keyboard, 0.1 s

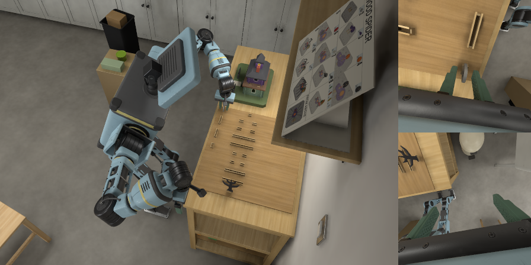R -73 1250 530, 1 100 1, -25 1 -97, 110. L 135 1588 1253, -1 100 -1, -96 0 28, 31. Base. Camera 1634, -1 83 56, 100 1 0

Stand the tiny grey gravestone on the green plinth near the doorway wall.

-
